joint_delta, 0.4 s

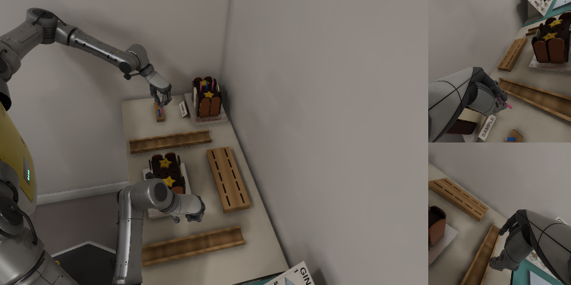R joints 18 37 -45 132 5 -100 69, 509 -198 189, 0 0 -100, 98 -21 0, 38, tips 12 13 134, 16 88 135, 7 47 80, -11 43 71. L joints 40 74 -59 106 82 -36 -10, 614 364 178, 0 0 -100, -69 72 0, 0, tips 17 -43 134, 26 -56 135, 7 -57 136, -11 -45 64. Torso joints 928. Base. Camera 314 -623 1105, 34 56 -75, 90 -44 8

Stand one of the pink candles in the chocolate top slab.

Rt500500500i500501500m499500500r500500500 L556459483565517450467500t501495499i499503499m500504498r500500500 B500500500
